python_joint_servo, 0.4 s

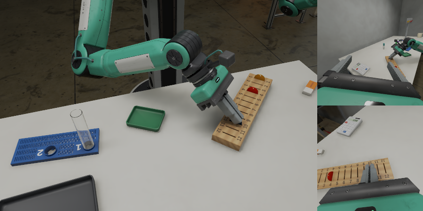R joints 31 25 -31 104 -142 69 1, 672 -115 42, 58 44 -69, 60 -80 0, 3. L joints 17 37 3 115 90 -55 130, 608 261 242, 62 -78 -10, -77 -58 -27, 110. Torso joints 585. Camera 998 -418 485, -68 22 -69, 35 94 -4
right.servo_j([0.542, 0.431, -0.544, 1.817, -2.470, 1.207, 0.023])
right.gripper.move(0.003)
left.servo_j([0.302, 0.639, 0.056, 2.010, 1.563, -0.960, 2.275])
left.gripper.move(0.110)
torso.move(0.585)

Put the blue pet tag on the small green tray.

right.servo_j([0.546, 0.431, -0.543, 1.821, -2.468, 1.214, 0.026])
right.gripper.move(0.000)
